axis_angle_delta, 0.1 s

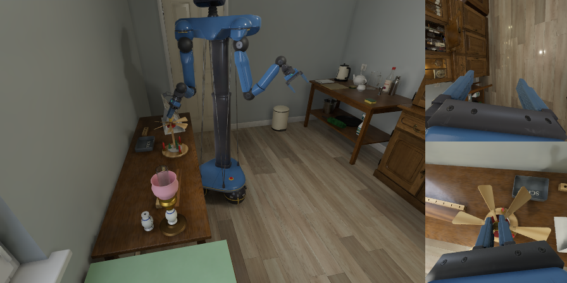R 439 -226 1068, 39 -37 -85, -69 -73 0, 16. L 68 649 1229, -2 68 -74, 17 -72 -67, 94. Base. Camera 1671 575 1668, -81 -31 -50, -33 94 -5

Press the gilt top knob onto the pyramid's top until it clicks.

right position: 0.0 0.0 -0.4; rotation: 0.17 0.98 0.04 0.5; gripper: 0.0
left position: 0.0 0.0 0.0
base: 0.0 0.0 0.0
